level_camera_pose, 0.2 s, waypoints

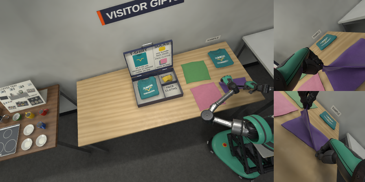R 806 1456 710, 0 100 3, -29 -3 96, 0, tips 13 55 120, 22 48 125, 3 45 125, -13 47 122, -27 49 109. L 626 1383 770, 1 95 32, -1 33 -95, 0, tips 14 -42 124, 21 -49 125, 4 -45 123, -13 -47 122, -27 -49 109. Base. Camera 2270, -14 87 47, 99 16 0
R702864428500600503471497596000t500500500i500500500m500500500r500500500l500500500 L657846443501595532499533405000t500500500i500500500m500500500r500500500l500500500 B500500500

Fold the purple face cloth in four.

R701864428t506518489i497484492m502493496 L656845446500596528499528404000t505469484i498520491m501505497r500499499l499499500
